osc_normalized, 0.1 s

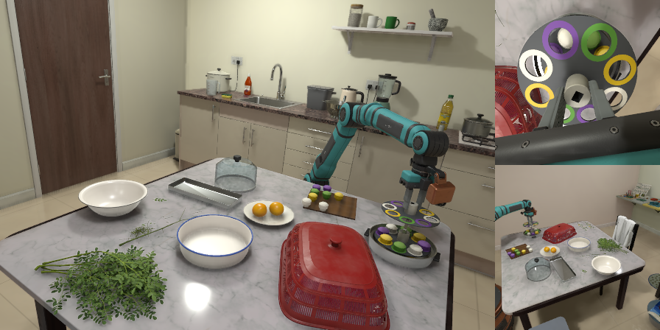R 699 588 184, 1 0 -100, -64 77 0, 35. Base. Camera 1876 662 654, -79 -51 -34, -57 82 9

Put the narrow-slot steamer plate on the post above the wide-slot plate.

[-0.001, -0.001, -0.017, 0.000, 0.000, 0.000, 0.48, 0.000, 0.000, 0.000]
